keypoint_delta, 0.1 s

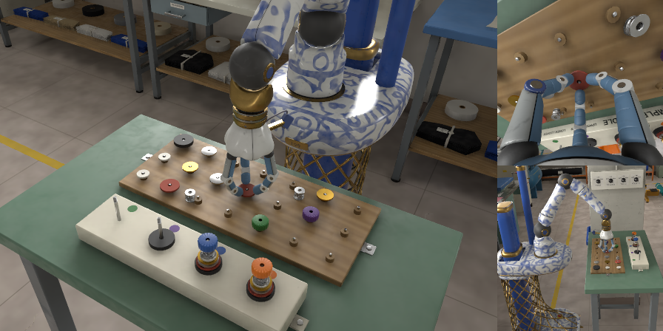R 11 580 681, -1 100 1, 14 1 -99, 24, tips 0 -20 146, 17 9 146, -17 10 147. Base. Camera 1498, 1 62 79, 100 -2 0

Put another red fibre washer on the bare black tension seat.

R500501500502500485498500515t500509496i488494494m513493494 B500500500
